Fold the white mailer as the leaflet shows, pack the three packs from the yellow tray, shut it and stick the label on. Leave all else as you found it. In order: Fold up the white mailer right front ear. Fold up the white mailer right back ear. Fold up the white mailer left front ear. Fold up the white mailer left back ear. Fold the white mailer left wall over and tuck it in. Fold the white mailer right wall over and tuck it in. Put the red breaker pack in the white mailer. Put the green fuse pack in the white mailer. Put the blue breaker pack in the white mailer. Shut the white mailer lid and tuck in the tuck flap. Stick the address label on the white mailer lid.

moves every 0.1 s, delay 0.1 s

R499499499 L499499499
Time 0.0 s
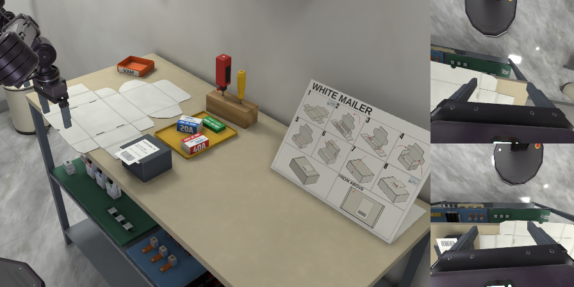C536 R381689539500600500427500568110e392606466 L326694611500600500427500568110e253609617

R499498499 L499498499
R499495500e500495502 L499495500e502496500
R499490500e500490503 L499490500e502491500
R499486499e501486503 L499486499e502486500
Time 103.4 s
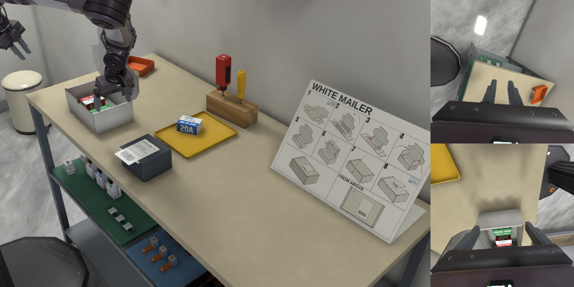C536 R418698575479593529418499443100e440587498 L318690655530591528545461580024e230589638

R557506501490524499496
R559507509489527498497
R558506512489528498500e508504535
R557506512489528498500e507505541
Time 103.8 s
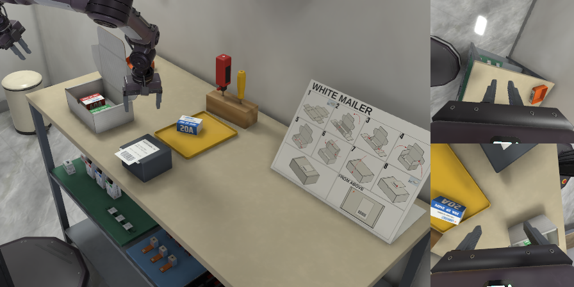C536 R443701576490597521403495477093e441587500 L319690656530591528545461581024e231589638

R557505512489527497500
R554506510489526497500
R550506509490524498500
R543505508492521498500
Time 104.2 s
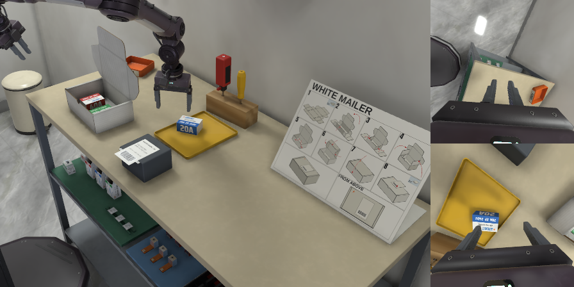C536 R468704581498600507402497518093e443591518 L318690655530591528545461580024e231588638

R529502506495515498500
R512500502497507499500
hold
hold
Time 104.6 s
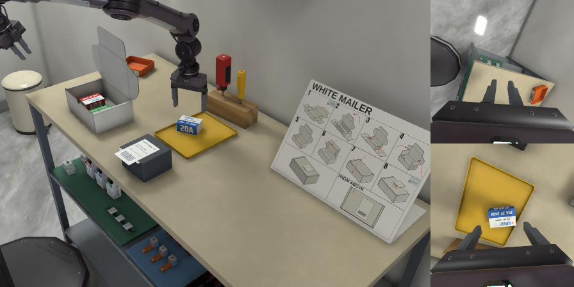C536 R479705584499600500407500536093e441595532 L319690656530591528545461581024e230588638

hold
R499499499
R499502500
R499514499500499499500
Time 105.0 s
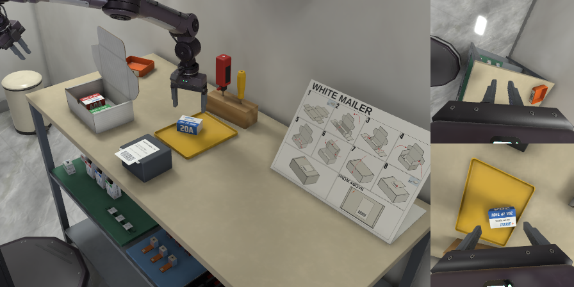C536 R479705583500600500407500536093e441595533 L318690655530591528545461580024e230588638

R499526498
R499530498501499500500
R498527499501499500500
R499521499
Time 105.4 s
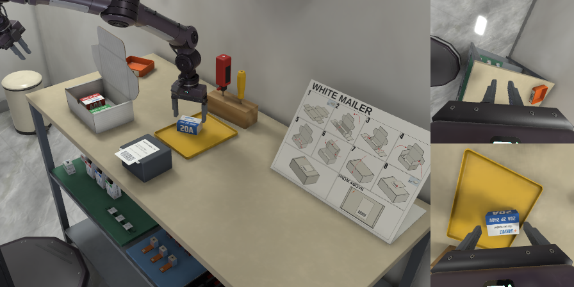C536 R479718583500600500406500535093e437603538 L318690655530591528545461580024e230588638

R499515499
R499507499
hold
hold
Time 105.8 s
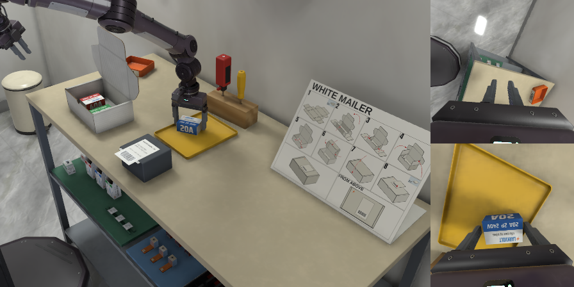C536 R479722583500600500406500535093e435607541 L318690656530591528545461580024e230588638

R498498499500500499496
hold
hold
hold
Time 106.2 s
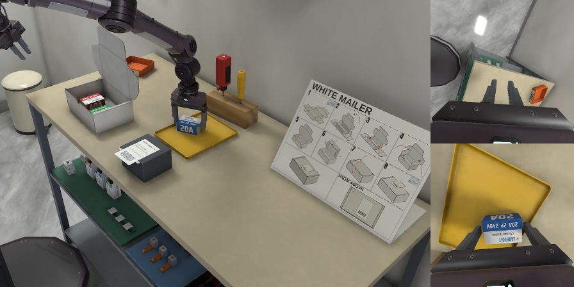C536 R479722583501600500406501535093e435606540 L318690655530591528545461580024e230588638

R499499499
R499499499500500500496
hold
R498499499500500500496
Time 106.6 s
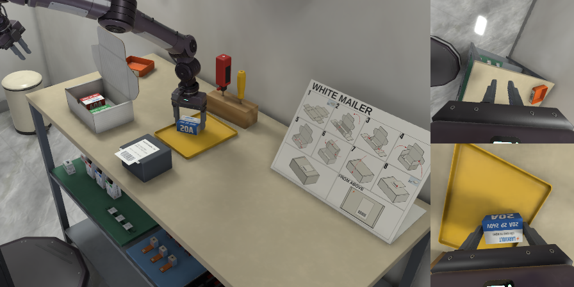C536 R479722583501600500406501535085e435606541 L318690655530591528545461580024e230588638

hold
R499498499500500500496
hold
R498498499500500500496
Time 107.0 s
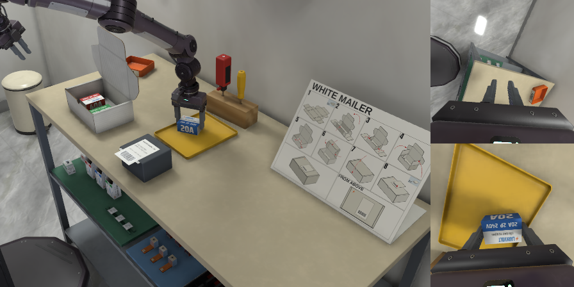C536 R479722583501600500406501535077e435606541 L318690655530591528545461580024e230588638

R498499499
hold
R499497498500500500496
R498489498
R498479499
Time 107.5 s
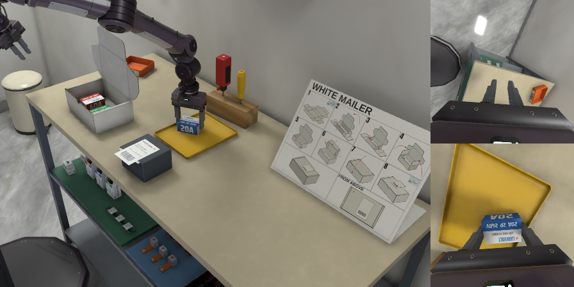C536 R479722583501600500406501535076e435606541 L318690655530591528545461580024e230588638

R499472498
R499471498e508480491
R498481499
hold
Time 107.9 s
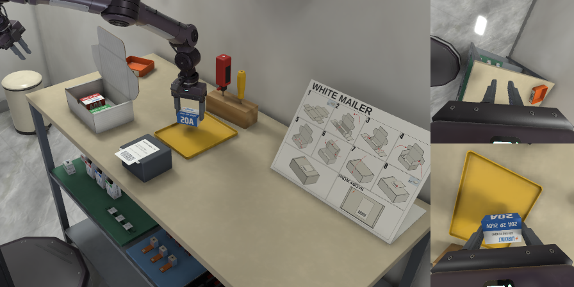C536 R479712583501600500406501534076e439598534 L318690655530591528545461580024e230588638

hold
R499499499
R497495498501499500500
R486479496501494499500
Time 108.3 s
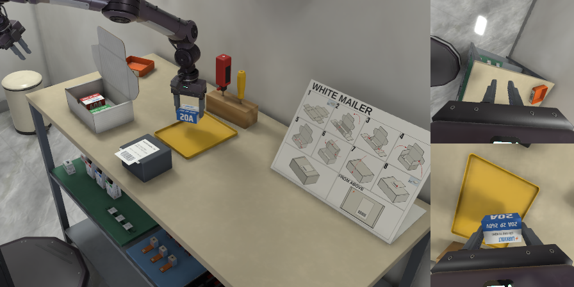C536 R479710583501600500406501535076e440597534 L318690656530591528545461581024e230589638

R472465494502488497500
R458470491503481496500e506484456
R446484488504475495500
R441492489504472494500
